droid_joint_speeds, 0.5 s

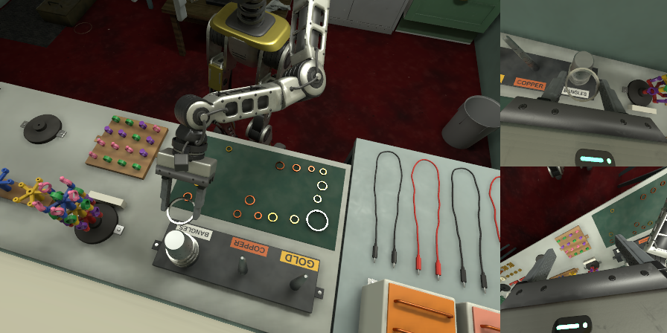R joints 128 4 -96 73 -53 98 -111, 402 35 401, 0 0 -100, 0 100 0, 110. L joints 59 26 -45 72 22 -74 -135, 685 252 171, 68 18 -71, 26 -97 0, 61. Torso joints 466. Base. Camera 799 484 759, -42 -24 -88, -51 86 1

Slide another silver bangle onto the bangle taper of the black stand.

[0.00, 0.00, 0.00, 0.00, 0.00, 0.00, 0.00, 0.00, 0.26, -0.25, -0.01, -0.82, 0.06, 0.41, -0.27, 0.54, 0.000, 0.000, 0.000, 0.000]
